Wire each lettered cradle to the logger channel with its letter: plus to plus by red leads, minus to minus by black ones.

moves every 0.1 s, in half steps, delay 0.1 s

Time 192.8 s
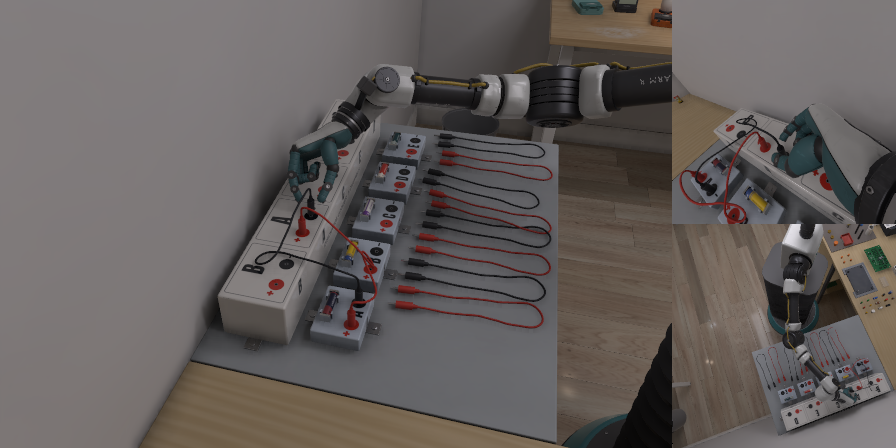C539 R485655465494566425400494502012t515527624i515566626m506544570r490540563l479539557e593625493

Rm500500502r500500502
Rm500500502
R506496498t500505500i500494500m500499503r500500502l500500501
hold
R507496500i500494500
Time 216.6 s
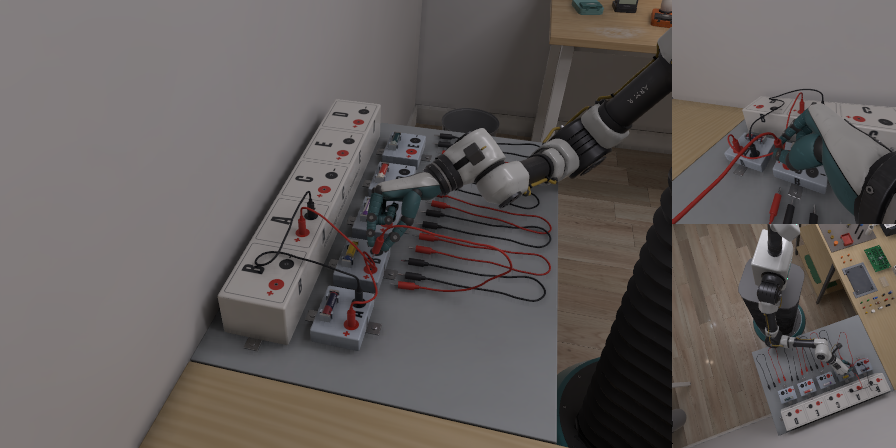C539 R514663443463568437407480532001t516536625i516559626m507545563r490543556l478542551e617664509

R493510510489540468500t502517494i503483494
R496526505496526481500t502518493i503481493
R500530503499512491500t502516494i503483494
R501522502t501511496i502488496m500500499r500500499
R503510500t501509497i502490497
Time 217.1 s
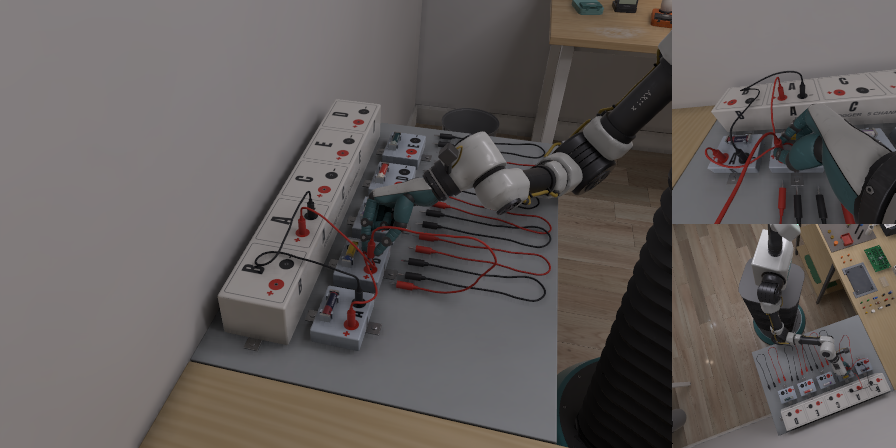C539 R512669445462571440414497552001t516536624i516558626m507545563r490543556l478542551e616665501

Rm500500501r500501500
Rm500500501r500500501
Ri501490497
hold
hold
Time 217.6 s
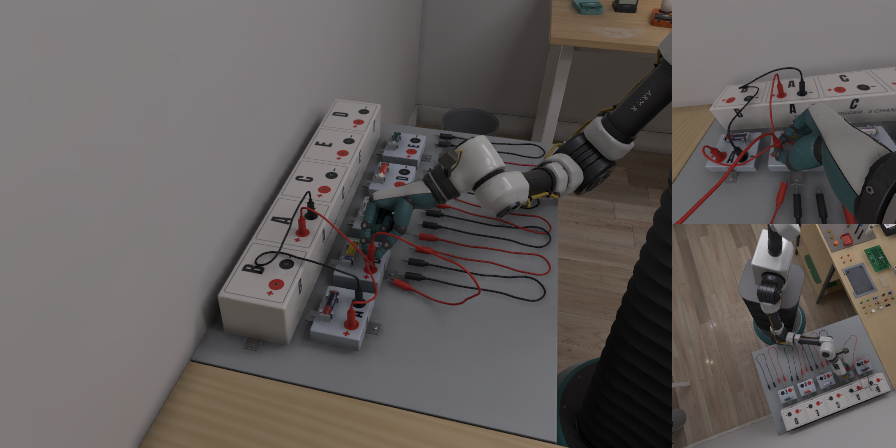C539 R512670445462571441414497552001t516536624i516559626m507545563r490543557l478542551e617666501

hold
hold
R503494500
hold
hold
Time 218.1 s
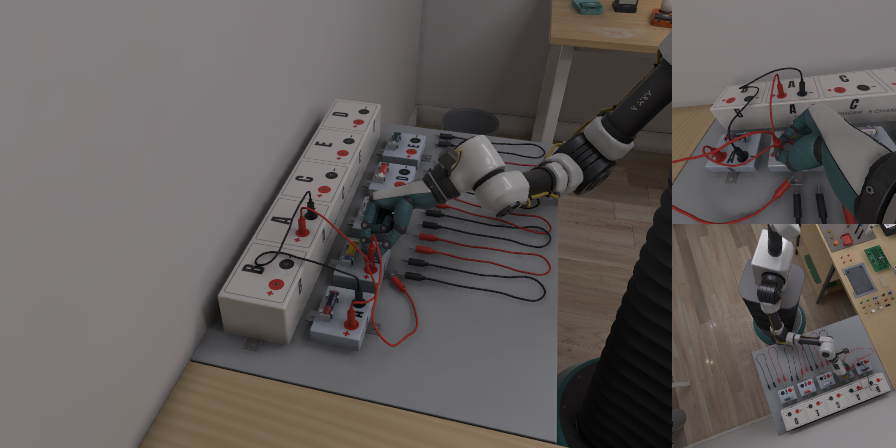C539 R512670445462571441414497551001t516536624i516559626m507545563r490543557l478542551e617666501

hold
hold
hold
hold
hold
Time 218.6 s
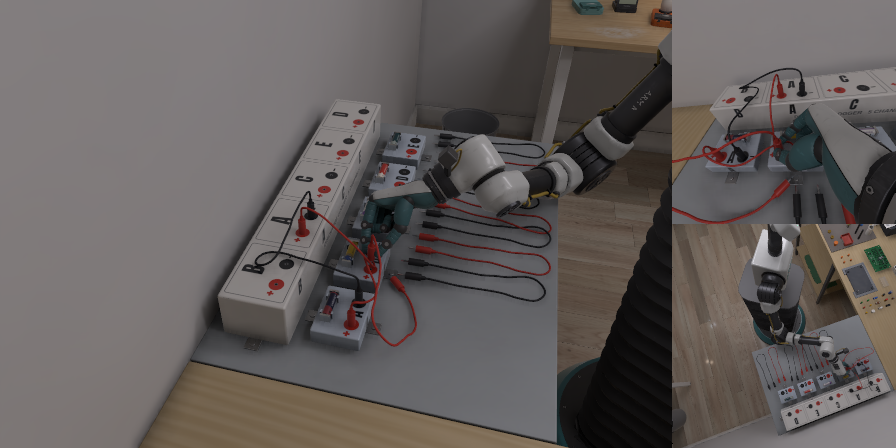C539 R512670445462571441414497551001t516536624i516559626m507545563r490543557l478542551e617666501

hold
R504498499
R503506500499500498500
R502514499
R500512500500502497500
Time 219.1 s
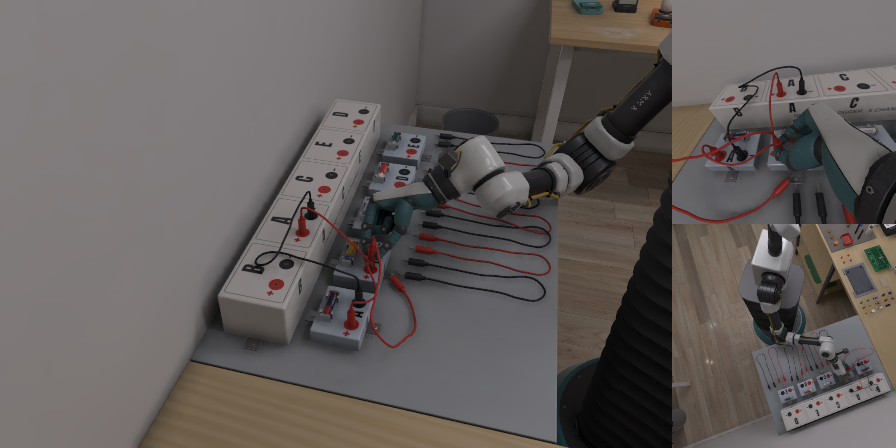C539 R512672445462571440414498552001t516536624i516559626m507545563r490543557l478542551e617666501

R502508499t500509497i502489496
R502504499500500500500
hold
R503500500
hold
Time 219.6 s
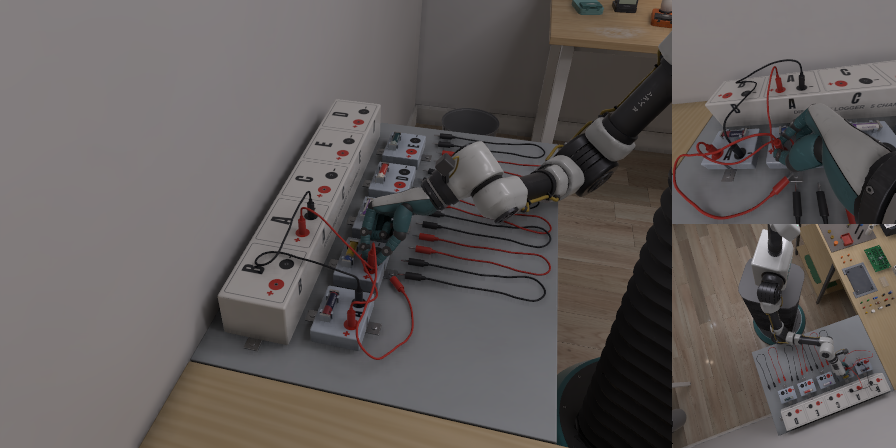C539 R512673445462571440415498552001t515535624i516558626m507545563r490543557l478542551e617666501

hold
hold
hold
hold
R503500500498516494500t501512497i502487496
